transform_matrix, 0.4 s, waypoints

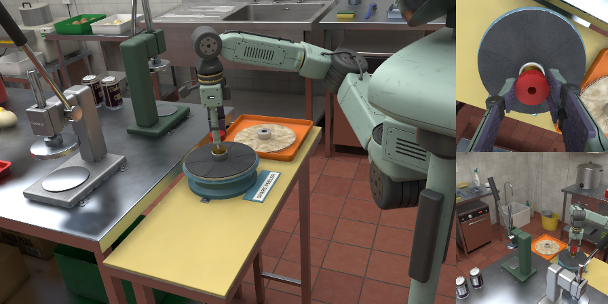R 712 77 146, 0 0 -100, 71 -70 0, 40. Camera -130 746 670, 68 -56 -48, -68 -73 -10
matrix: 0.704 0.710 0.002 0.712 0.710 -0.704 0.002 0.077 0.003 0.000 -1.000 0.146; gripper: 0.040

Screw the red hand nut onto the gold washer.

matrix: 0.706 0.709 0.003 0.711 0.709 -0.706 0.003 0.077 0.004 0.000 -1.000 0.128; gripper: 0.028
